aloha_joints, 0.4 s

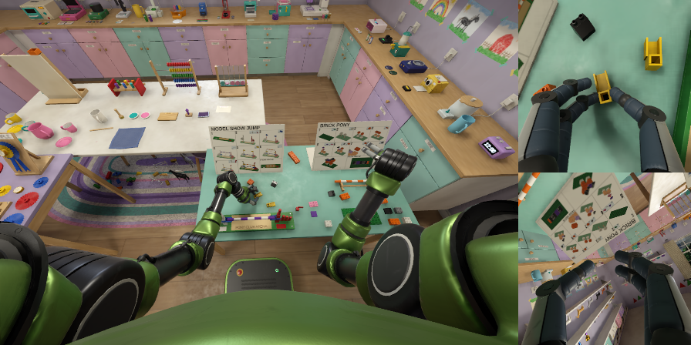R joints 31 4 135 160 92 103, 515 -473 1155, 83 -12 -54, 37 85 38, 29, tips 0 -24 146, 12 22 147, -12 22 146. L joints -12 11 67 38 -96 5, 509 -3 786, 29 -54 -79, -95 -20 -22, 18, tips 0 16 146, 12 -26 147, -12 -13 147. Torso joints 703. Base. Head -2 58. Camera 102 -4 1694, 53 -2 -85, -4 -100 0
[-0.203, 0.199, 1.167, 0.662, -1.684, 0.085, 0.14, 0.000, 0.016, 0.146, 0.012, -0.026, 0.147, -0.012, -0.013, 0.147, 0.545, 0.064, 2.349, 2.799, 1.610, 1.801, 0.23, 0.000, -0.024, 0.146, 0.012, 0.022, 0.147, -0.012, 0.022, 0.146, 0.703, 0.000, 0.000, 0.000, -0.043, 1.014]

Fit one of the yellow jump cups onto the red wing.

[-0.202, 0.195, 1.183, 0.663, -1.694, 0.091, 0.02, 0.000, 0.010, 0.144, 0.012, -0.027, 0.146, -0.012, -0.003, 0.144, 0.545, 0.064, 2.349, 2.799, 1.610, 1.801, 0.23, 0.000, -0.024, 0.145, 0.012, 0.022, 0.147, -0.012, 0.023, 0.146, 0.703, 0.000, 0.000, 0.000, -0.046, 1.014]
